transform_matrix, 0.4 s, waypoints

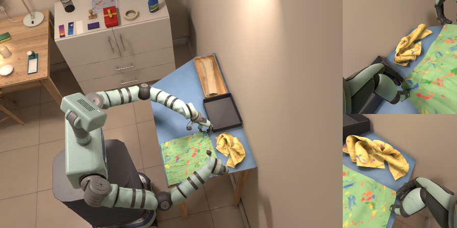R 652 -156 25, -30 24 -92, 93 -13 -34, 21, tips 13 23 104, 18 57 105, 3 57 105. L 641 89 34, -9 -7 -99, -98 17 8, 23, tips 13 -22 104, 18 -57 105, 4 -58 105. Base. Camera 431 -734 1616, 2 53 -85, 98 -19 -9
right matrix: 0.205 0.931 -0.302 0.652 0.962 -0.135 0.238 -0.156 0.180 -0.340 -0.923 0.025; gripper: 0.021; thumb: 0.013 0.023 0.104; index: 0.018 0.057 0.105; middle: 0.003 0.057 0.105
left matrix: -0.162 -0.982 -0.093 0.641 -0.983 0.169 -0.070 0.089 0.085 0.080 -0.993 0.034; gripper: 0.023; thumb: 0.013 -0.022 0.104; index: 0.018 -0.057 0.105; middle: 0.004 -0.058 0.105
base: 0.000 0.000 0.000

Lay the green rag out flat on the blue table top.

right matrix: 0.205 0.931 -0.302 0.652 0.962 -0.135 0.238 -0.156 0.181 -0.340 -0.923 0.027; gripper: 0.023; thumb: 0.013 0.022 0.105
left matrix: -0.162 -0.982 -0.094 0.639 -0.983 0.169 -0.072 0.088 0.086 0.081 -0.993 0.035; gripper: 0.022; thumb: 0.013 -0.022 0.105; index: 0.018 -0.056 0.105; middle: 0.003 -0.056 0.105
